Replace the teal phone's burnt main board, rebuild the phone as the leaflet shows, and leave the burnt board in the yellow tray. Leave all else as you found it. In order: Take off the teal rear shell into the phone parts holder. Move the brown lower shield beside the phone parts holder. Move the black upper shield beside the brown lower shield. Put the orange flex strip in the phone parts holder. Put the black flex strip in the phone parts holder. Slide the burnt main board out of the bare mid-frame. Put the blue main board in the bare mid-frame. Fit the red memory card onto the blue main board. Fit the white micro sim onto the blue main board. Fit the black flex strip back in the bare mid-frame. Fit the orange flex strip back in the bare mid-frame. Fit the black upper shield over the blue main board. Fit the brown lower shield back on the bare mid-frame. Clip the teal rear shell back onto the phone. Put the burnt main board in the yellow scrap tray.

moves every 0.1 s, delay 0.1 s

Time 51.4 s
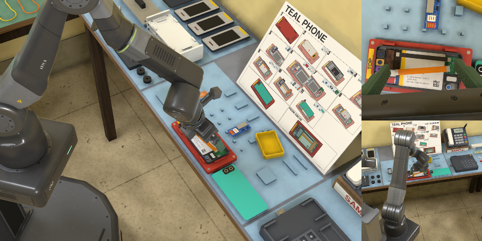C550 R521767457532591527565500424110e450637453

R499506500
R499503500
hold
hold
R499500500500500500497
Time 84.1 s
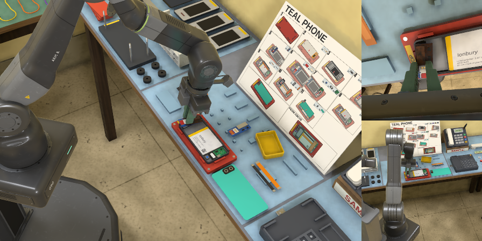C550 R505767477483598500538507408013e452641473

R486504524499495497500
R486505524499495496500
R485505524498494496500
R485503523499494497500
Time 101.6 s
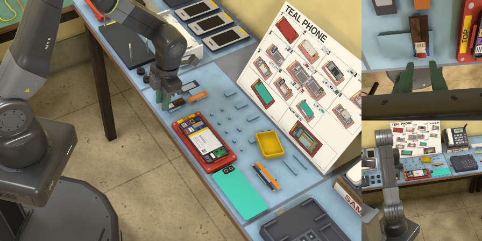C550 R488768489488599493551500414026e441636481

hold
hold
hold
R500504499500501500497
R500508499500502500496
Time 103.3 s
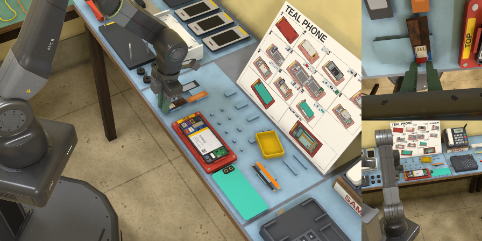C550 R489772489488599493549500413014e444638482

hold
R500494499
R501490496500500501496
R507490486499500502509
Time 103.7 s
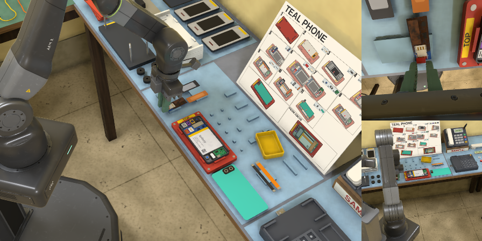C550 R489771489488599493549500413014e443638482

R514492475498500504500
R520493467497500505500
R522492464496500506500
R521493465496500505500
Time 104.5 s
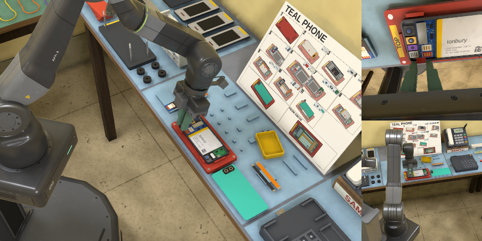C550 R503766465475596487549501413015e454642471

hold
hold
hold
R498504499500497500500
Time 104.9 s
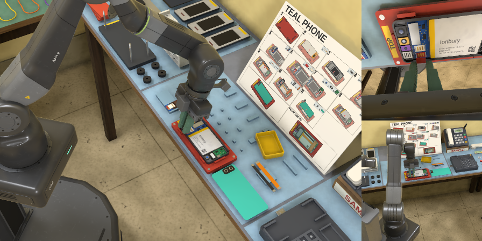C550 R504766464475596486549500413015e455643470

R497508498500495500510
R498506499499497500505
hold
hold
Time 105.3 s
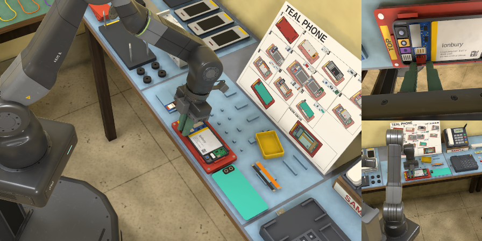C550 R504769463475596484553499415016e456644471

R498500499
hold
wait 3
R499498499
R500497500500500501480
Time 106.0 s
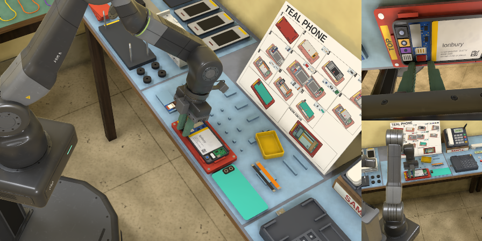C550 R504769463475596484553499415020e456644471

R502496501497501506500
R504497503494502510500
R503499502496502507500
R500501500
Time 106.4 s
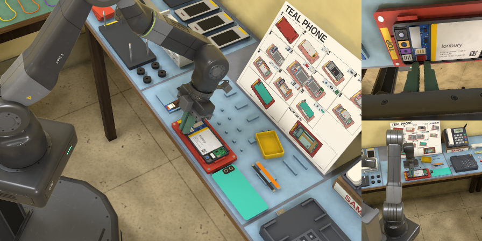C550 R505767464467592480552500414000e459647473

R498502499
R499503500500500500500
R499503500
R499503499
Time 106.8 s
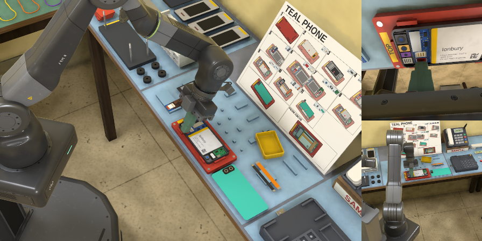C550 R505769464465591480551500414000e461649473

hold
hold
R499499499
R499496499
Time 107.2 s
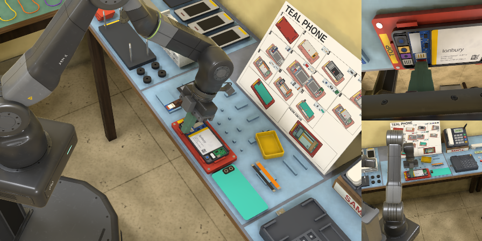C550 R505769464465591480551500414000e461649473

R499492499
R499490500
hold
R499498499
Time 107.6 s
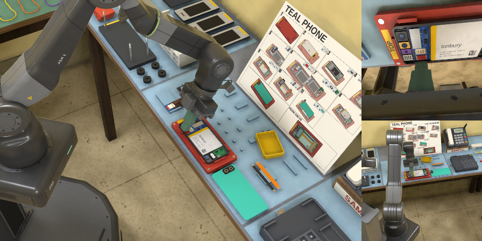C550 R505766464465591479551500414000e460648473

R499499499
hold
R499499500500501500500
R498499502501505498500
R496498505502510495510
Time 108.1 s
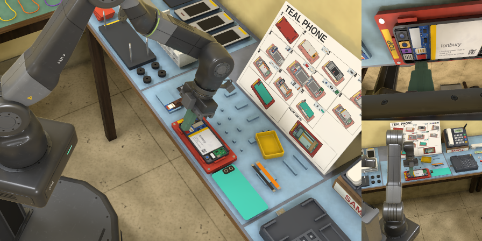C550 R505766464465592480549500413000e460647473

R494497508503517492507
R493496511504523490509
R493496513504525488500
R493497514503526487508
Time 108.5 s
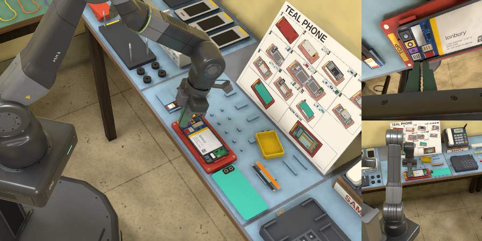C550 R503765469474596493523499403010e455643471

R493499514501527487500
R493499514500529486504
R492499515498529485500
R491499515496529486504
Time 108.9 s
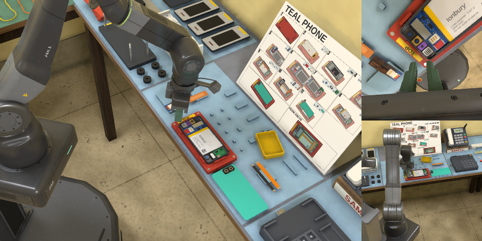C550 R500765475493600501481499402016e446636470

R492499516495529487500
R493499515494529487503
R493501514493528488500
R493503513493526490503
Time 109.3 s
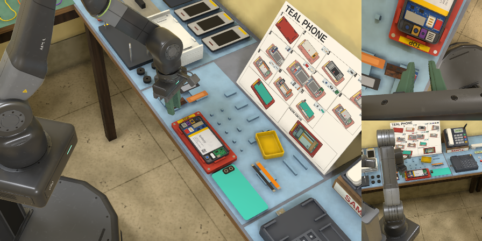C550 R497765482511599491442499419023e437633476

R493504512492525491500
R494504511492523492500
R495504509494517495500
R497503505496512497500
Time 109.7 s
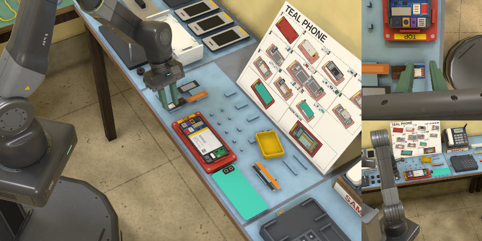C550 R495767487517595474417499444026e436635484

hold
hold
R499499499500500500500
hold
R499500500
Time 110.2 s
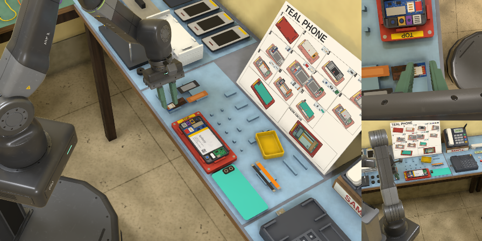C550 R494767488517594470413499451026e437636487

R501504499500497500500
R503508499500494500500
R502509499
R500507499
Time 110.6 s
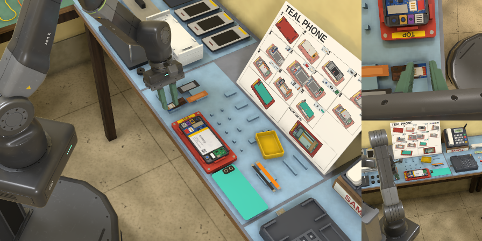C550 R495769488518594471415499447026e438637488

R498503498
R497500498
R496500498
R495500500
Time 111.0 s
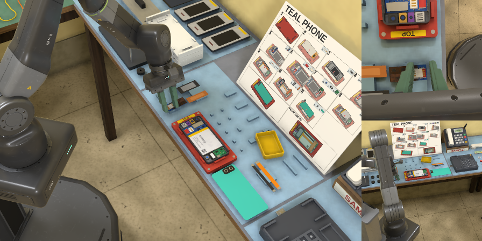C550 R494771488518594471416499446026e439638489

R495499500
R496499499
R497500498
R497500497
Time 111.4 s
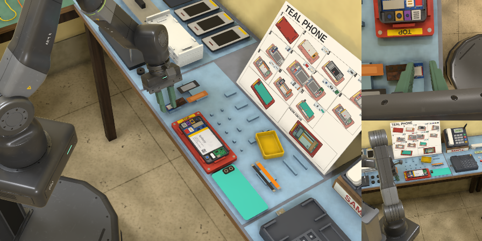C550 R493771488518594471416499446026e438638489

R496499497
R496499498
hold
R499500499
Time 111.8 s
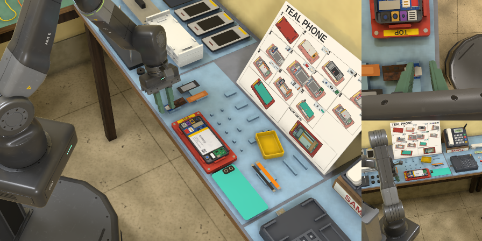C550 R492771487518594471416499446026e438637488

hold
hold
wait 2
R501495500501498500500
R502491501501495500500
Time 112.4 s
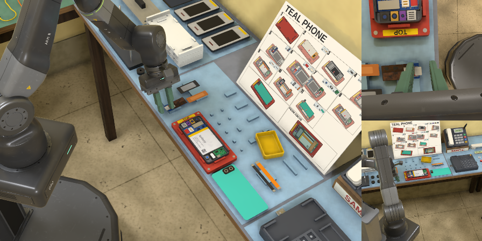C550 R492771487518594471416499446026e437637488

R500493501503487502500
R498498500505478505500
R497499499507471507500
R497499500507467508500
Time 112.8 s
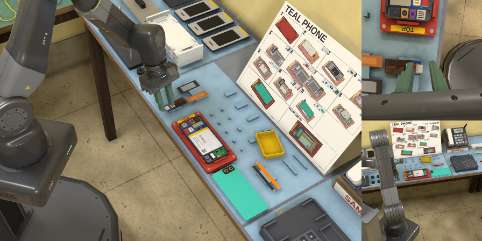C550 R492769488519596481432499427026e435634483

R497499500505466509500
R497499500504465510500
R497499500503465511500
R496499500502465511500
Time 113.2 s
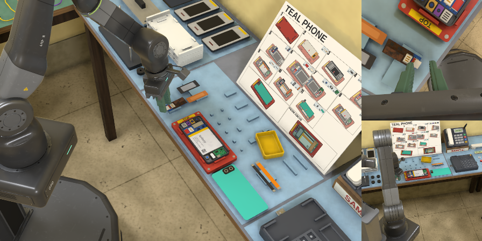C550 R491769488511599497477500403026e436633479

R496499500500465511500
R497499500499466510500
R497499500497468509500
R497499500497471508500
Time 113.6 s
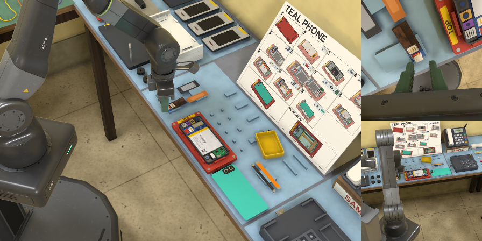C550 R490769488497600499522500402026e439634478

R498499500497479506500
R498499500498486504500
R498499500499493502500
hold
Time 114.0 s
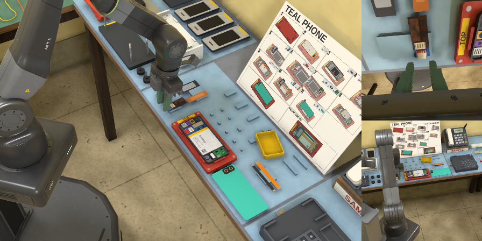C550 R489768489489599493553500415026e441636480

hold
R500504498500500500497
R501508497500500500496
R500508498
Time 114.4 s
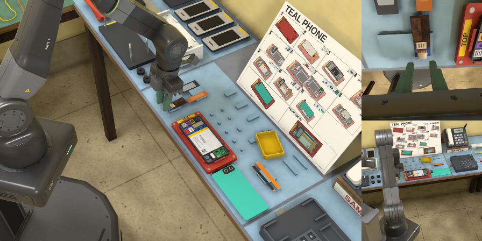C550 R489769488488599492555500416026e442637481

R500506499
R500504500
hold
hold
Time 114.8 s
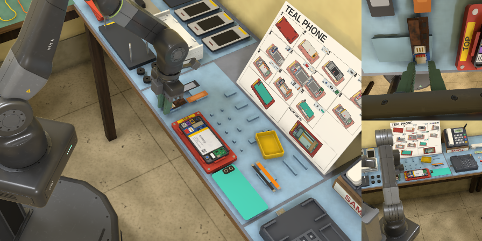C550 R489772488488599492555500416022e444638482

R500499500500500500497
R500499500500500500496
hold
R499500499500500500497
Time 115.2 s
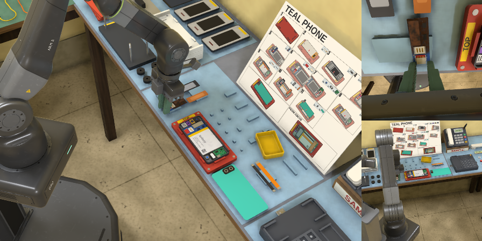C550 R489772488488599492554500416018e444638482

hold
R499499500500499500497
hold
R500499499
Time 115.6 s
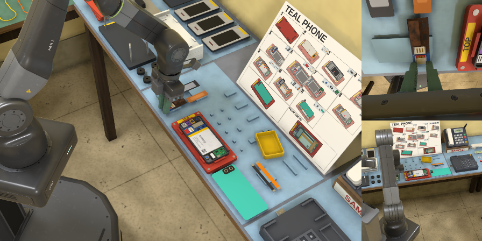C550 R489772488488599492555500416014e444638482

R500500499500500499496
R500500499500500499509
hold
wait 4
R500494499
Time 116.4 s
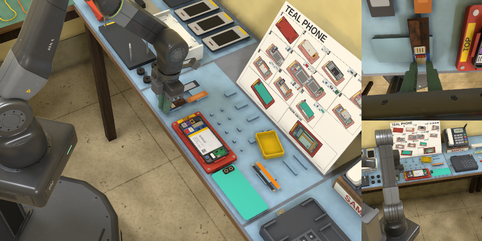C550 R489772488488599492555500417014e444638482

R501490497
R508490488499501502500
R517492477498502504500
R523492470497502505500
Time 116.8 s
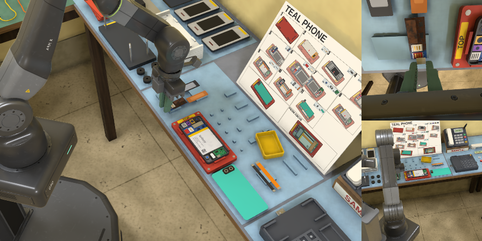C550 R492769485487599491554500416014e445638479

R524492467496501506500
R523493468496501506500
R521495471497501504500
R517498477498501503500
